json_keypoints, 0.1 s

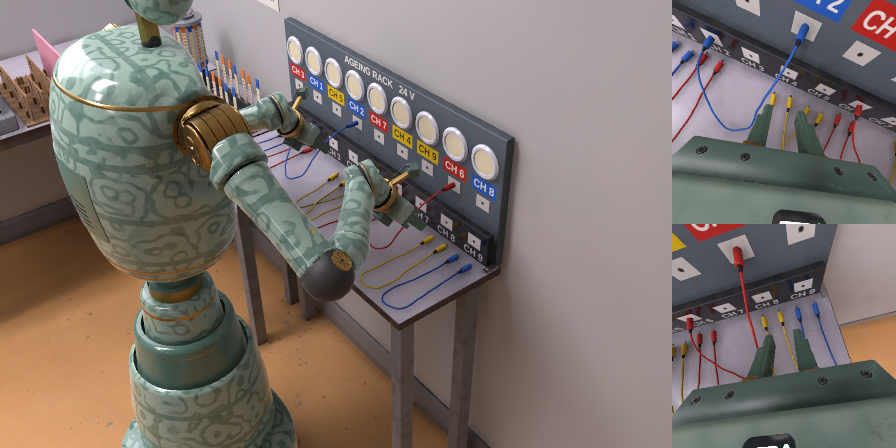R 457 -320 135, 64 -3 -77, -5 -100 0, 26. L 466 67 144, 63 14 -76, 21 -98 0, 32. Base. Camera -422 -1339 1149, 44 67 -60, 81 -58 -5
{"right": {"points": [379.5, -316.6, 226.4, 457.7, -296.9, 134.6, 455.5, -343.3, 134.4]}, "left": {"points": [389.8, 50.9, 234.9, 471.3, 41.8, 143.4, 460.4, 93.1, 143.7]}, "base": [0.0, 0.0, 0.000]}

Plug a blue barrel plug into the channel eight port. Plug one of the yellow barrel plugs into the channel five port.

{"right": {"points": [397.6, -340.0, 186.9, 475.8, -320.9, 94.9, 473.2, -367.3, 94.8]}, "left": {"points": [406.5, 35.8, 198.0, 488.2, 31.3, 106.4, 474.4, 81.9, 106.6]}, "base": [0.1, 0.0, 0.000]}
